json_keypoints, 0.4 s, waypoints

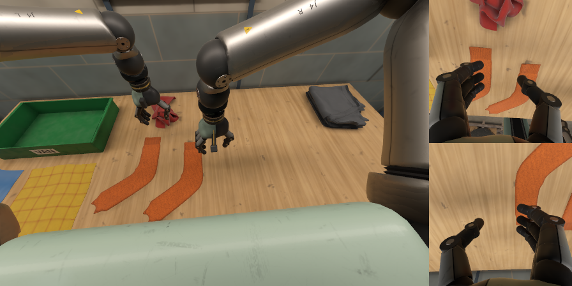R 402 -28 175, 0 -1 -100, 0 100 -1, 60, tips 0 -40 145, 23 37 147, 0 38 147, -23 38 147. L 560 201 173, 0 1 -100, 1 -100 -1, 60, tips 0 40 145, 23 -38 147, 0 -38 147, -23 -38 147. Base. Head -5 57. Camera 124 -4 620, 54 -5 -84, -9 -100 0
{"right": {"points": [402.4, -26.6, 294.5, 402.5, -67.9, 175.0, 402.4, 12.2, 174.1], "thumb": [0.0, -40.2, 144.9], "index": [23.0, 37.5, 146.6], "middle": [0.0, 37.6, 146.9], "ring": [-23.0, 37.6, 146.9]}, "left": {"points": [560.0, 200.5, 293.4, 560.8, 161.0, 173.1, 560.0, 241.4, 173.6], "thumb": [0.0, 40.1, 144.7], "index": [23.0, -38.0, 146.9], "middle": [0.0, -38.0, 146.9], "ring": [-23.0, -37.9, 146.8]}, "base": [0.0, 0.0, 0.000], "head": [-0.087, 0.994]}

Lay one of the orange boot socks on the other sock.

{"right": {"points": [402.1, -26.9, 294.4, 402.6, -68.9, 174.8, 403.0, 12.7, 173.9], "thumb": [0.0, -40.2, 145.2], "index": [23.0, 37.8, 146.7], "ring": [-23.0, 37.9, 146.9]}, "left": {"points": [560.5, 199.4, 293.2, 561.3, 160.1, 172.9, 560.5, 240.5, 173.5], "thumb": [0.0, 39.8, 144.7], "index": [23.0, -38.3, 147.0], "middle": [0.0, -38.3, 146.9], "ring": [-23.0, -38.3, 146.9]}, "base": [-22.8, 101.5, -0.002], "head": [-0.085, 0.994]}
